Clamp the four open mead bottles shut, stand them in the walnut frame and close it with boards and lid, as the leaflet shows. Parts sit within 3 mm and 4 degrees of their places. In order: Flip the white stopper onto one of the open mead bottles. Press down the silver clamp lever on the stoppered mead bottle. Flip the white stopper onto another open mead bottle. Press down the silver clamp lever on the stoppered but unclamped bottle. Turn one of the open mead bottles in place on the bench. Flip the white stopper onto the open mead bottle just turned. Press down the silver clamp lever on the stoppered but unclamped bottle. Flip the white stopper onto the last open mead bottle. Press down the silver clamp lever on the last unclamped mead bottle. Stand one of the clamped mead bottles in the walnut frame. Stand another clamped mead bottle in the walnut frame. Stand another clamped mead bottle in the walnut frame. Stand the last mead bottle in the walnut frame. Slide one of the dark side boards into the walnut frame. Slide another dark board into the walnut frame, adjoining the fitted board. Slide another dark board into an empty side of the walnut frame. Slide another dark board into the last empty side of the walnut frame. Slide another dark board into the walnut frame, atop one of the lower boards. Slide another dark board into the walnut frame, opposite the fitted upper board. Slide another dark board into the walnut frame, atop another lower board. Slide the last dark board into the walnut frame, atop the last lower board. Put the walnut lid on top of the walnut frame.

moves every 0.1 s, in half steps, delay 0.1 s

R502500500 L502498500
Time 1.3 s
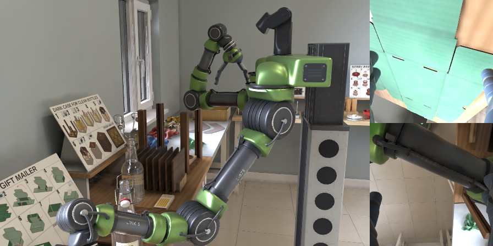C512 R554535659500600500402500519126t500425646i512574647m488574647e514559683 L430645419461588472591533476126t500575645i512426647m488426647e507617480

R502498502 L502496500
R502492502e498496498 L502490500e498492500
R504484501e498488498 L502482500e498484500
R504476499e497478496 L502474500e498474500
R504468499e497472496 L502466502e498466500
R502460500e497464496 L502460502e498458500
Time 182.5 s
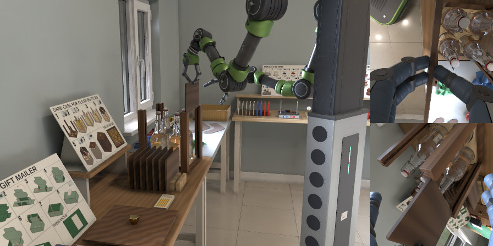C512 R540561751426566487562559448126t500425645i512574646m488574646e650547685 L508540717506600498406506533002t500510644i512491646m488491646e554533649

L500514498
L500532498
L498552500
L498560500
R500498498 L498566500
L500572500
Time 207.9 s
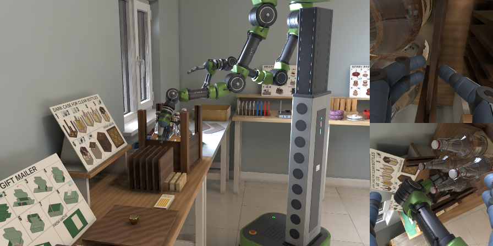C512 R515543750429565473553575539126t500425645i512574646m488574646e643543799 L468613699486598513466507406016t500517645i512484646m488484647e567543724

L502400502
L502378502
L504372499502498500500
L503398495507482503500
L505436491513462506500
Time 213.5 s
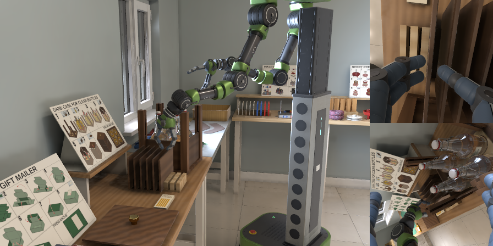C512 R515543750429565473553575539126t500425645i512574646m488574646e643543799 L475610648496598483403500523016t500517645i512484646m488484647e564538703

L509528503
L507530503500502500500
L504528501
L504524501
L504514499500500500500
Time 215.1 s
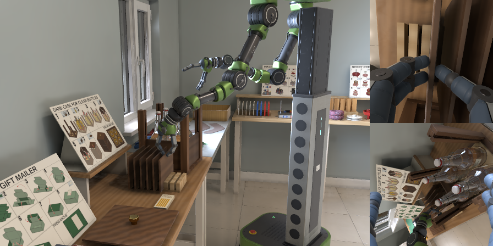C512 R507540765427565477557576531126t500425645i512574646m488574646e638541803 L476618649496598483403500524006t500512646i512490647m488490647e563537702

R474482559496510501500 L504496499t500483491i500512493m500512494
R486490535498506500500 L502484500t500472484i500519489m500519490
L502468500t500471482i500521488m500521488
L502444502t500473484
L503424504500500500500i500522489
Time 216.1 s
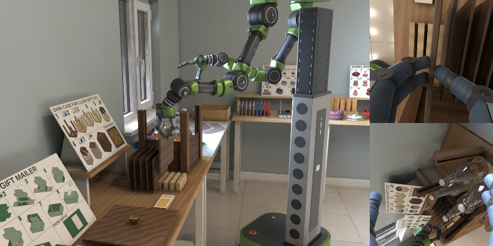C512 R502537775426564480559576526126t500425645i512574646m488574646e635540804 L477595652502599483403506523002t500510644i512491646m488492646e565539705

L475368565502486500500
L462376572501482508500
L453382577501480516500
L444390583500478520500
L441398590500480522500
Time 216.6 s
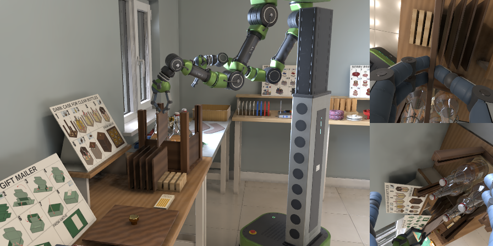C512 R501537775426564480559576526126t500425645i512574646m488574646e635540804 L469564668501599485401503511002t500510644i512491646m488492646e559537710

L445404599499486518500
L454410608498494513500
L466416618496502503500
L475426624495510495500
L483436633496518489500
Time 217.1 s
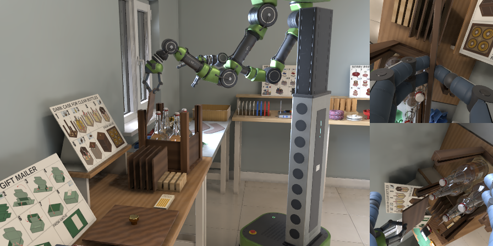C512 R501537775426564480559576526126t500425645i512574646m488574646e635540804 L458546688493598483400493504002t500510644i512491646m488492646e553535717

L486446637496524487500
L486456641498526486500
L486468641498528488500
L485478635500526490500
L487488622500524490500
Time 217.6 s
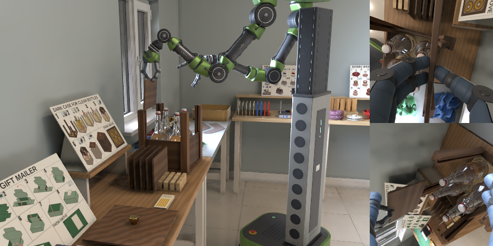C512 R501537775426564480559576526126t500425645i512574646m488574646e635540804 L453535721499598480403504523002t500510644i512491646m488492646e542528731

L491500589501518492500
L496508558501512496500
L501510526
hold
Lt500475485i500523488m500522488
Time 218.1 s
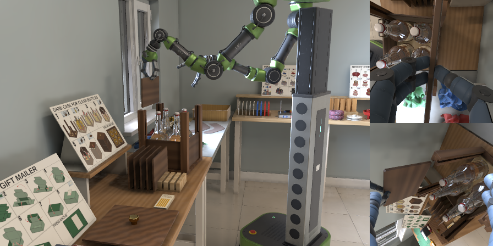C512 R501537775426564480559576526126t500425645i512574646m488574646e635540804 L451536737501598481406508533002t500510644i512491646m488492646e540526736

hold
hold
hold
hold
R504496501
hold
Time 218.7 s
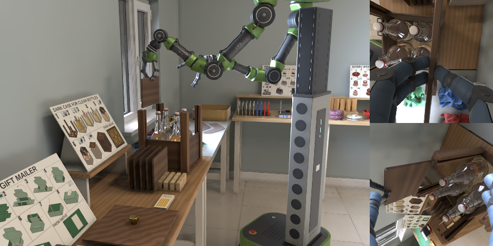C512 R501537776426564480559576526126t500425645i512574646m488574646e635540804 L451536737501598481406508533002t500510644i512491646m488492646e540526736

hold
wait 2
L506498501
hold
L508498501
L506498501
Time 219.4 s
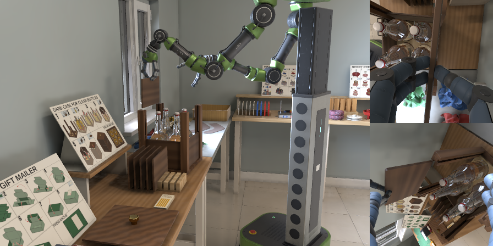C512 R501537776426564480559576526126t500425645i512574646m488574646e635540804 L451536737501598481406508533002t500510644i512491646m488492646e540526736

L506500501
L506502499
L506504499
L504504499
L504506501
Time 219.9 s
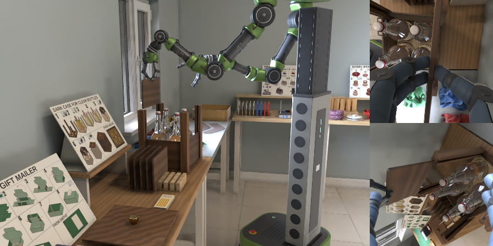C512 R501537776426564480559576526126t500425645i512574646m488574646e635540804 L452538737501598481406508533002t500510644i512491646m488492646e541527736

L504508501
L504510501
L504506499
Lt500475486i500523487m500523487
hold
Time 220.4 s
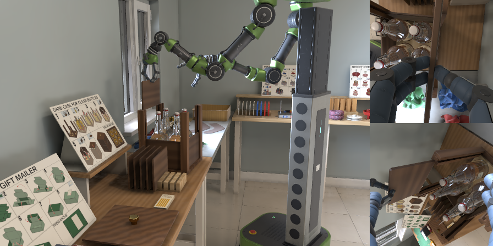C512 R502537775426564480559576526126t500425645i512574646m488574646e635540804 L451539737501598481406507533002t500510643i512491646m488492646e541528735

hold
L505494505
L505486503
L505480503
L504476501
L504480499
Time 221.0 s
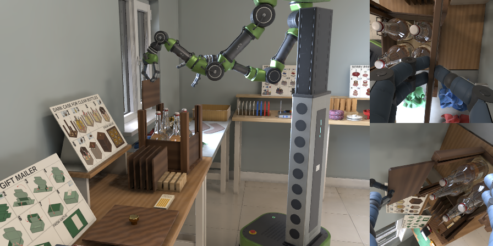C512 R501537776426564480559576525126t500425645i512574646m488574646e635540804 L451538737501598481406508533002t500510644i512492646m488492646e541527736

hold
hold
hold
hold
L504500501
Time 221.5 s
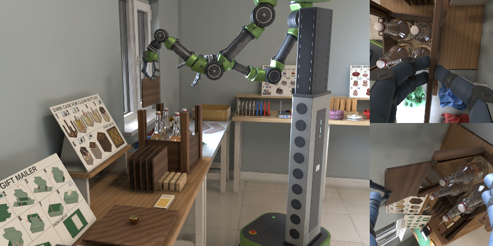C512 R502537776426564480559576526126t500425645i512574646m488574646e635540804 L452536737501598481406508533002t500510644i512492646m488492646e540527736

L504504501500498500500
L504506501
L504506501
L504506499
L504506499
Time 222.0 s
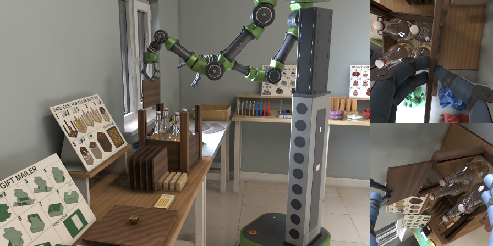C512 R501537776426564480559576526126t500425645i512574646m488574646e635540804 L452538737502598481406508532002t500510644i512492646m488492646e541527736

L504508499t500476487
L504510501
hold
L504502501
hold
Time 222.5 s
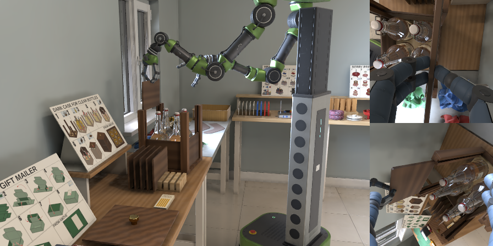C512 R501537776426564480559576526126t500425645i512574646m488574646e635540804 L452540737502598481406508532002t500510644i512492646m488492646e542528736

hold
hold
L502514500
L502532500
L500550500
L500558500
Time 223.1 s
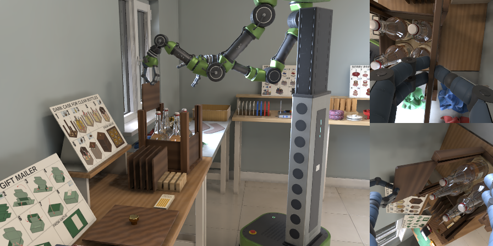C512 R501537776426564480559576526126t500425645i512574646m488574646e635540804 L451544737502598481406508532002t500510644i512492646m488492646e543529736

L500564500
L502570500
L504586499
L504600499
L506614501
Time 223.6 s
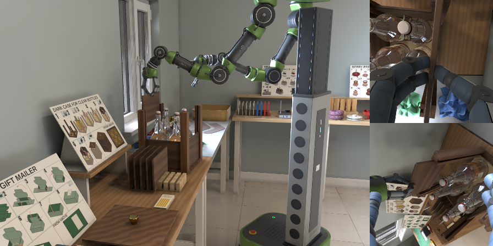C512 R501537776426564480559576526126t500425645i512574646m488574646e635540804 L451561737502598481406508532002t500510644i512492646m488492646e547532735

L504618501
L504620501
L504620501
L504620501
L504618501
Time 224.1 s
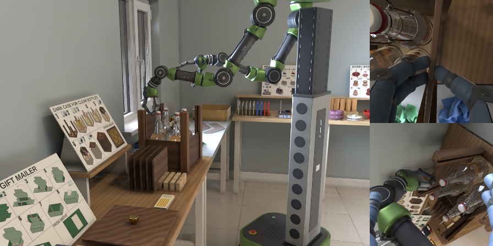C512 R501537776426564480559576526126t500425645i512574646m488574646e635540804 L451591737502598481406508532002t500510644i512492646m488492646e553536735

L504612501
L504602501
L504580501
L504560501
L504540501
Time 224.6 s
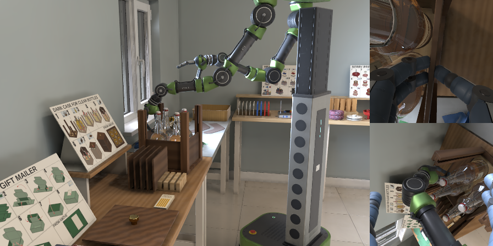C512 R501537776426564480559576526126t500425645i512574646m488574646e635540804 L451611737502598481406508532002t500510644i512492646m488492646e551535735

L504528501
hold
L504504501
hold
hold
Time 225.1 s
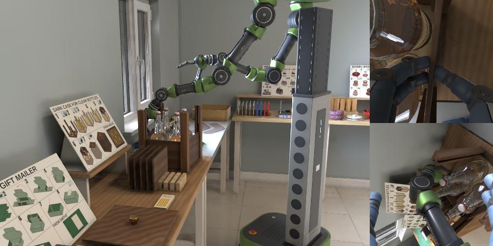C512 R502537776426564480559576526126t500425645i512574646m488574646e635540804 L451616737501598481406508532002t500510644i512492646m488492646e549534735

hold
Lt500482491i500518491m500518490
Lt500494497i500506497m500507497
Lt500501500i500499500m500499500
Lt500502500i500498500m500498500
L504500499t500503500i500497500m500497500
hold
Lm500498500
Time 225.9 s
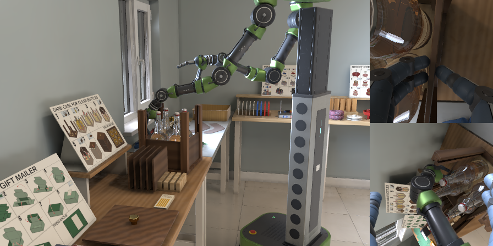C512 R501537776426564480559576526126t500425645i512574646m488574646e635540804 L451617737502598481406508532009t500514644i512489646m488489646e549534735

Li500497500m500497500
R506498499 Lt500501501i500497501m500497501
Lt500502501i500497500
L504494501i500498500m500498500
L502476502m500498500
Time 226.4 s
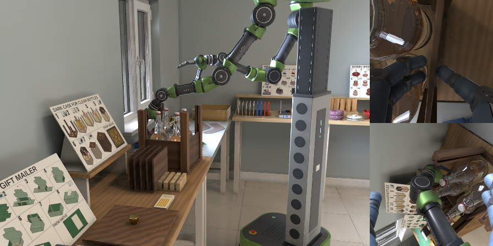C512 R502537775426564480559576526126t500425645i512574646m488574646e635540804 L451617737502598481406508532014t500516645i512485646m488486647e549534735

L502454502
L502420500
L504394499
L504372499
L506360497
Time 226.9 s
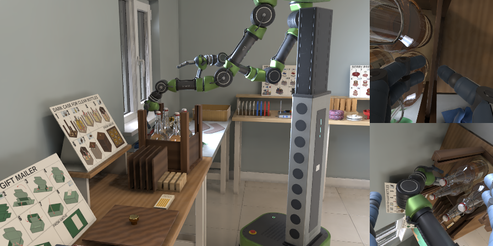C512 R502537775426564480559576526126t500425645i512574646m488574646e635540804 L451599737501598481406507532015t500516645i512485646m488484646e554537735

L509356484500498502500
L521362468501494504500
L541390446501490506500
L557422433503490506500
L562454436503490504500
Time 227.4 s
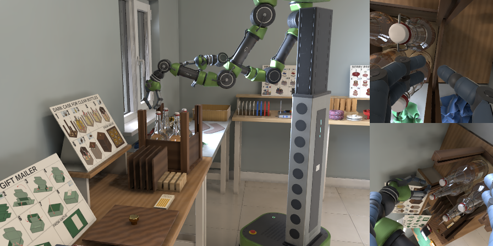C512 R502537776426564480559576526126t500425645i512574646m488574646e635540804 L456573729498598482404503528015t500516645i512485646m488484646e558540732

L550476450503492504500
L532490472
L516496487
hold
hold
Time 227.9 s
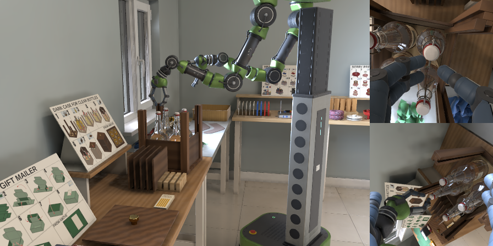C512 R502537776426564480559576526126t500425645i512574646m488574646e635540804 L463570723497599483403501525015t500516645i512485646m488484646e564542729

hold
hold
B495504500
B488512500
B479521500
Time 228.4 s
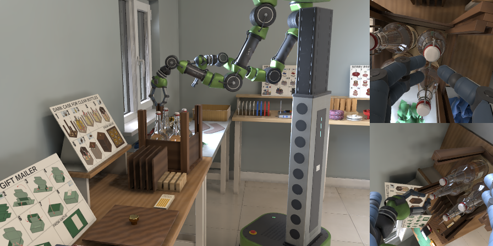C512 R502537775426564480559576525126t500425645i512574646m488574646e635540804 L463570722497598483403502525015t500516645i512485646m488484646e564542729

B471529500
B463536500
B458541500
B455543499
B454545499
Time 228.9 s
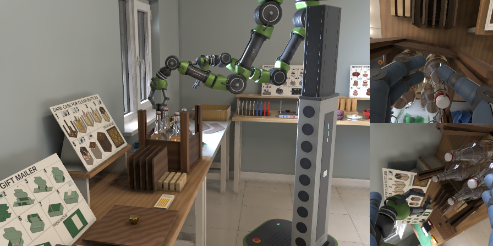C512 R503537744426564480559576526126t500425645i512574646m488574646e637540773 L465570691497599483403502525015t500516645i512485646m488484646e566542699

B454545500
B456542500
B460538500
B466533500
B473527500
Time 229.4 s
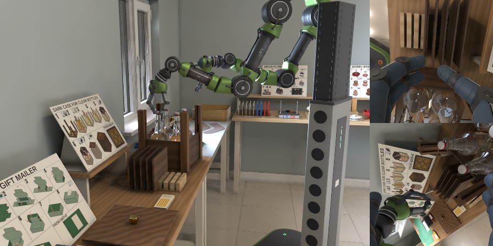C512 R505537716426564480559576526126t500425645i512574646m488574646e639540748 L466570663497599483403502525015t500516645i512485646m488484646e567542673

B481519500
B489510500
hold
hold
hold
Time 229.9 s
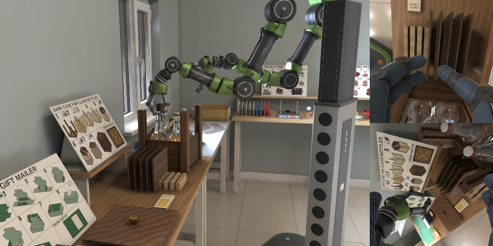C512 R506537706426564480559576525126t500425645i512574646m488574646e640540735 L467570653497599483403502525015t500516645i512485646m488484646e568542660

hold
hold
hold
hold
hold
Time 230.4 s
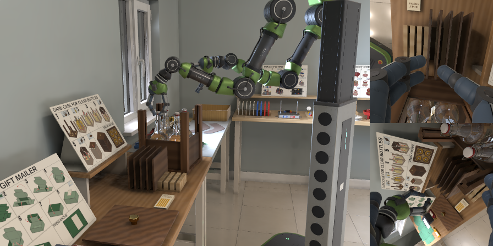C512 R505537706426564480559576526126t500425645i512574646m488574646e639540735 L466570653497599483403502525015t500516645i512485646m488484646e567542660

hold
R505498503 L504514501
L506534497
L506564491500498500500
L508586488500498502500
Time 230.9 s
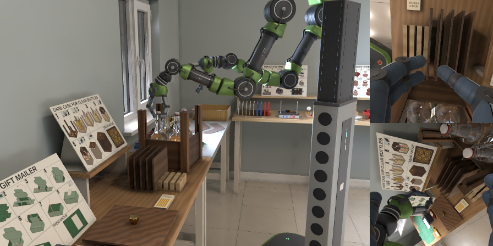C512 R506537707426564480559576525126t500425645i512574646m488574646e639540735 L467575653498599483403502525015t500516645i512485646m488484646e569543660

L508610488
L510622490501498504500
L511622492
L509610492499498504500
L507588495
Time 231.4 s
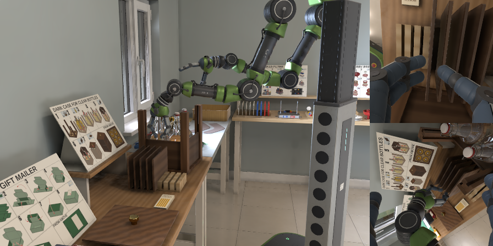C512 R506537706426564480559576525126t500425645i512574646m488574646e639540735 L468601651497599483403501523015t500516645i512485646m488484646e574545660

L506564497
L504534499
hold
hold
hold
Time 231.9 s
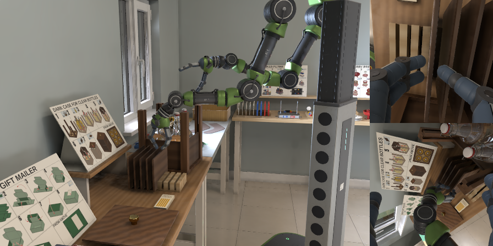C512 R506537706426564480559576525126t500425645i512574646m488574646e639540735 L468610651496598483403500523015t500516645i512485646m488484646e574545660

L504508499
L504520499
L504528499
L504528499
L504528499
L504526499
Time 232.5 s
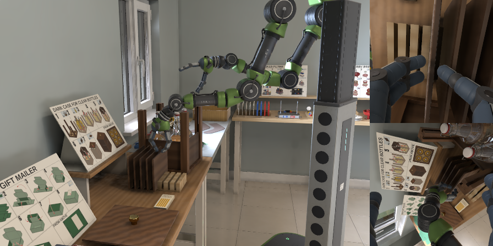C512 R506537706426564480559576525126t500425645i512574646m488574646e639540735 L468614651496598483403500523015t500516645i512485646m488484646e574545660

L504516501
hold
hold
hold
R509502515498502500500 L502498500t500497500i500503500m500504500
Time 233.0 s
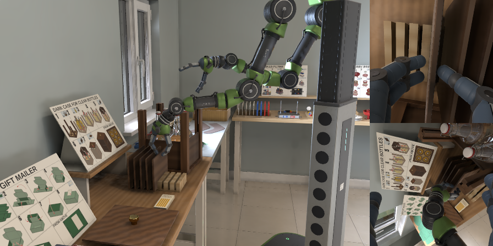C512 R506537706426564480559576525126t500425645i512574646m488574646e639540735 L469618651496598483403500523015t500516645i512485646m488484646e573544660

R514506534498504500500 Li500504500
R525514561494506499500 Lt500496500m500505500
R531518582494508499500 Lt500496500i500504500m500505500
R541524602492512499500 Li500504500m500505500
R545526616490514500500 Lt500501500i500504500m500505500
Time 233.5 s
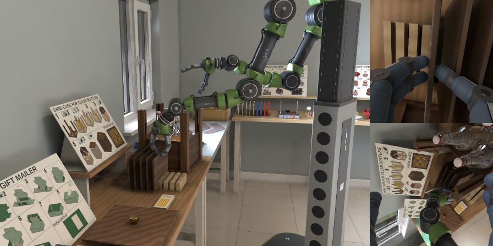C512 R509540717426564481561577520126t500425645i512574646m488574646e643542738 L469618651496598483403500523007t500512645i512489646m488489647e573544660

R548530623489516498500 Lt500496498i500503499m500504498
R547530626489516498500 L502494500t500484492i500511495m500512494
R546530624489516498500 L502486500t500473485i500518491m500519490
R548530623489516498500 L500470500t500471483i500521489m500522488
R549530625489516498500 L500448500i500521489
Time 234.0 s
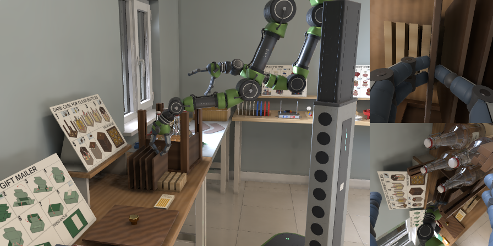C512 R520547747424564485564577505126t500425645i512574646m488574646e657547745 L468616651496598483403500523002t500510644i512491646m488491646e573544660

R548530623489518498500 L503426504t500473484
R547528616490516500500 L508404511497500494500
R540524600492514499500 L514388524494500491500t500474484
R532520580494512499500 L515376540494502489500
R525514559496510499500 L514372554494504491500
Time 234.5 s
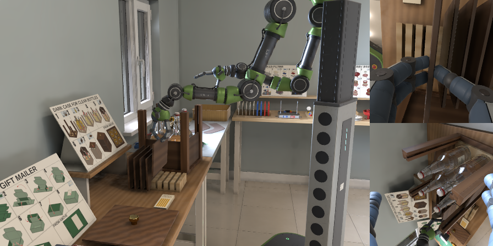C512 R529553772423563489564576492126t500425645i512574646m488574646e663548748 L470596654499598480403504524002t500509644i512491646m488491646e574545661

R516506534 L508372568495506497500
R509502515 L503376577498510500500
L499382586501514506500
L494386590503520508500
L493392597506526509500
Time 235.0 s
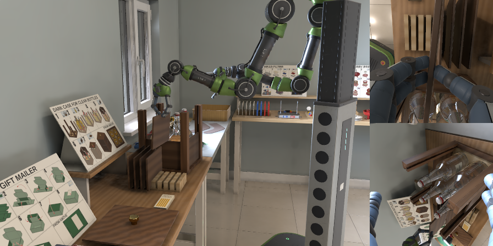C512 R530555776423564490564576490126t500425645i512574646m488574646e664549749 L470570671496598479405503532002t500509643i512491646m488491646e570543666

L494396603508532511500
L499402608508538509500
L504406611507544507500
L514412615505552505500
L523418616503558504500t500475485i500522488m500523487
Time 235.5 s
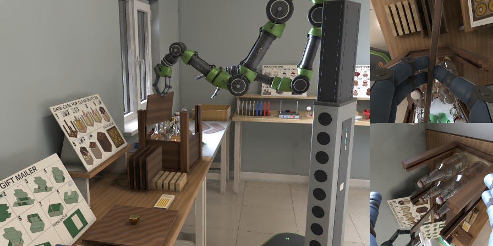C512 R530554776423564490564576490126t500425645i512574646m488574646e664549749 L469549695485598487419495559002t500509643i512491646m488491646e563539673

L531428616500564500500
L537438615497566496500
L541450615495570497500
L542460612493570495500
L542472612493570495500
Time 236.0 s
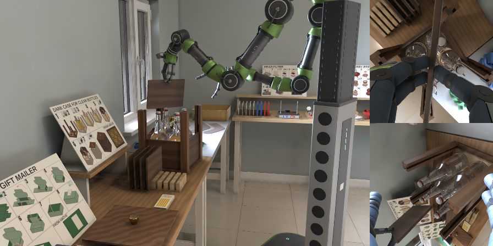C512 R530554776423564490564576490126t500425645i512574646m488574646e664549749 L476536721481598493458498591002t500510644i512491646m488491646e557534682

L542480612493570495500
L544488612493568495500
L544492610491568497500
L543494606491566497500
L540498599493562497500
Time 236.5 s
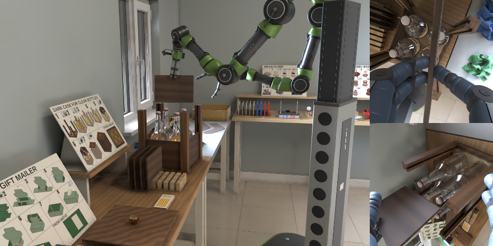C512 R530554776423564490564576490126t500425645i512574646m488574646e664549749 L484534743481598496505505600002t500510644i512491646m488491646e554529691

L531506574496548499500
L521514547498530498500
L512512522498514500500
L505504507500506500500
hold
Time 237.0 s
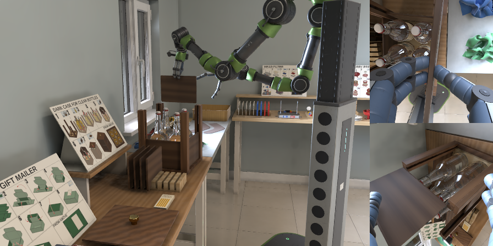C512 R530554776423564490564576490126t500425645i512574646m488574646e664549749 L488536757481598498533509594002t500510644i512491646m488491646e554525699

hold
hold
Lt500475486i500523487
hold
hold
R502498498 L504498497
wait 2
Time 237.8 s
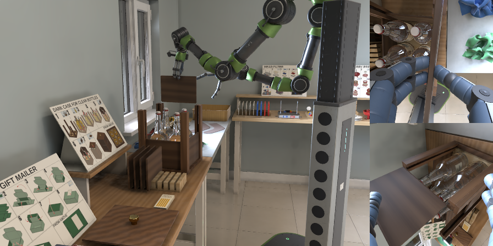C512 R530555776423564490564576490126t500425645i512574646m488574646e664549749 L488536757481598498533508594002t500510644i512491646m488491646e554525698

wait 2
L504498497
L504500497500498500500
L506500497
L506500497
L506500497
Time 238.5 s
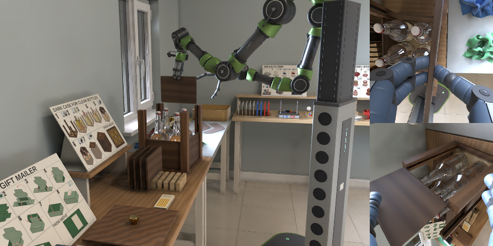C512 R530555776423564490564576490126t500425645i512574646m488574646e664549749 L488537756481598498532508594002t500510644i512491646m488491646e554525698

L504502497
L502504498
L502506500
L504508499
L504510499t500476487m500524487
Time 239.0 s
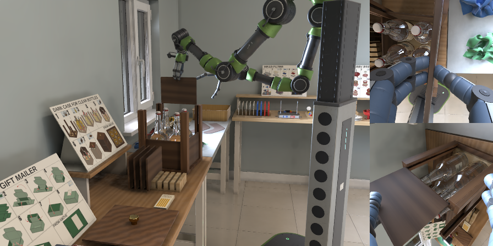C512 R530555776423564490564576490126t500425645i512574646m488574646e664549749 L488538756481598498532508594002t500510644i512491646m488491646e555526698

L504510499
hold
hold
hold
L504514499
L504532501
